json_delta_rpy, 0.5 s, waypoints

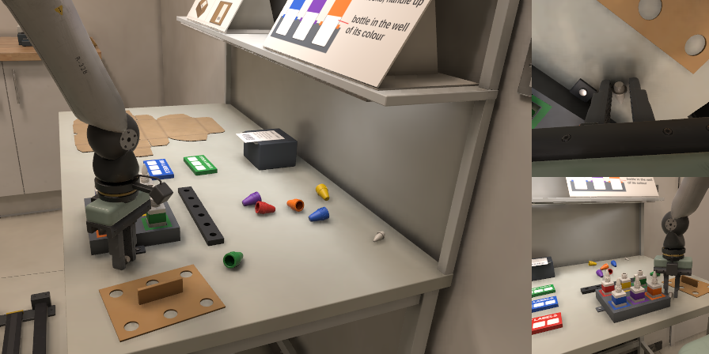R 349 23 12, 0 0 -100, -68 -74 0, 20. Base. Camera 292 -695 465, 37 84 -39, 92 -38 5

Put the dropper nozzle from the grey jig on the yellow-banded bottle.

{"arm": {"position": {"x": 0.7, "y": -0.2, "z": 5.0}, "rotation": {"roll": 0.0, "pitch": 0.0, "yaw": -0.2}, "grip": 0.07}}
